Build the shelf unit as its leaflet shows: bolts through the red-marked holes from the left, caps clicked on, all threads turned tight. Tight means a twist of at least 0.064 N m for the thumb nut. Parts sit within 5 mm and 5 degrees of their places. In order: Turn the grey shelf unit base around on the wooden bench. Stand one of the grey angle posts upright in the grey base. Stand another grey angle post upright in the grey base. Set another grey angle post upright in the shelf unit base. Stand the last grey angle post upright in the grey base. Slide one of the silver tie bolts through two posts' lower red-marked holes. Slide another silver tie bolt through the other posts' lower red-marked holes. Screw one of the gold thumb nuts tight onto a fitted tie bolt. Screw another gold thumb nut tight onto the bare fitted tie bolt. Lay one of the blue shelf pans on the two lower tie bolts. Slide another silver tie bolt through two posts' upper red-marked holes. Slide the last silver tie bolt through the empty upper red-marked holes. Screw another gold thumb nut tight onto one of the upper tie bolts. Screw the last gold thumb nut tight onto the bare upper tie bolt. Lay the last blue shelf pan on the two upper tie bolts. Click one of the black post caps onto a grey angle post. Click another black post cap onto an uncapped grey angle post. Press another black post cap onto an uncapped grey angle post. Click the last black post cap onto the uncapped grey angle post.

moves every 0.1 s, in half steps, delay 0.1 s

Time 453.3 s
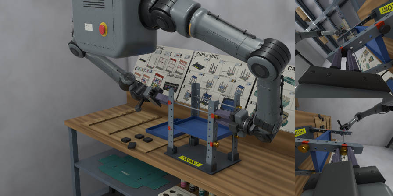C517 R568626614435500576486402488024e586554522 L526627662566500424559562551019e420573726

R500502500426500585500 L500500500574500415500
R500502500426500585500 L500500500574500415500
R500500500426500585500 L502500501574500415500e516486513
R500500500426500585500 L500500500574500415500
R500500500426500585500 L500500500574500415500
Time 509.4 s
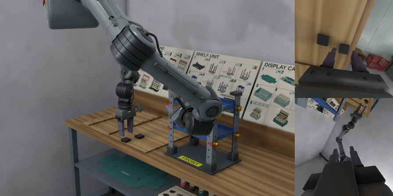C517 R523603581470500596430568478038e492541503 L474677695500600500434500425048e462549743

L497528501
L498530499
L500528500
L498520499
L500510500
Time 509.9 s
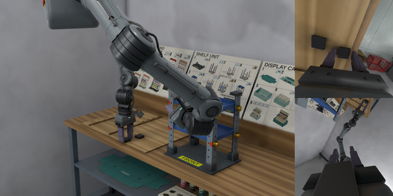C517 R523603581470500596430568478038e492541503 L473685695500600500434500425048e462554739

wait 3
L500500500500500500460
L500500500500500500460
L500500500500500500460
hold
hold
L500500500500500500462
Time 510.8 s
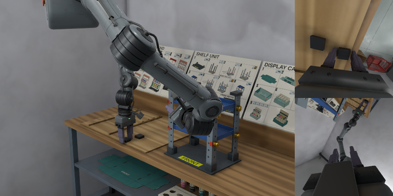C517 R523603581470500596430568478038e492541503 L473686695500600500434500425038e462554739

hold
hold
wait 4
L502482501
L502460501
L502436501
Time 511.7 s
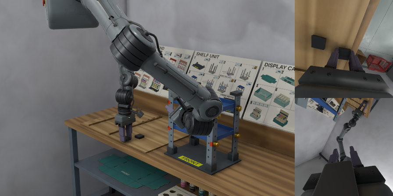C517 R523603581470500596430568478038e492541503 L473683695500600500434500425034e462553740

L501418498497502501500
L515402490487504502500
L530392482476506503500
L543390475470510505500
L549392467469510504500e503432533
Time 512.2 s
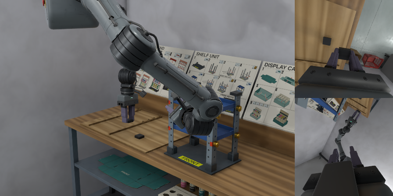C517 R523603581471500596430568478038e492541503 L479655691499599485430488429034e460535754

L557394460471508503500
L563398458476508503500
L566404456483508502500
L572408454488506501500
L573414452497504501500
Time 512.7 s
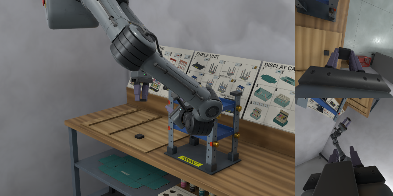C517 R523603581471500596430568478038e492541503 L495629681496594467426474437034e463524757

L573418452504504500500
L578422451513504498500
L579428449522502496500e594450425
L579438449532500494500e602444400
L574448453537498495500
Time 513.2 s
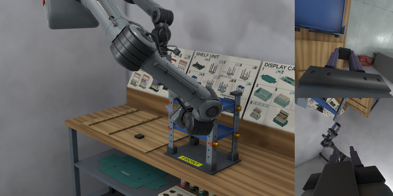C517 R523603581470500596430568478038e492541503 L516608667497597478424483437034e483512745

L554466465532498494500
L534484479524500497500
L516496491514500499500
hold
hold
